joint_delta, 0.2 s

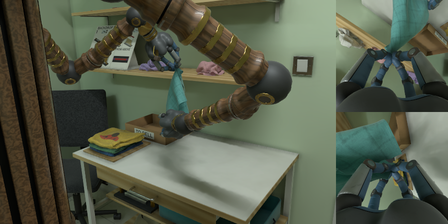R joints 47 58 -129 100 -58 -23 -22, 645 63 189, 59 75 -31, -69 27 -68, 4, tips 0 -13 173, 10 -2 171, -1 10 172, -10 0 172. L joints 36 48 -75 130 22 -102 47, 674 37 458, 66 -13 -74, -71 21 -67, 3, tips 0 14 175, 11 -1 172, 0 -9 172, -8 3 172. Torso joints 522. Base. Camera -357 -725 617, 76 59 -28, 61 -79 -4

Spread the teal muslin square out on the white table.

R500500500500500500500496t500513492i481502487m501480487r520500487 L500500500500500500500497t500486491i480501486m501520486r518497487 B500500500
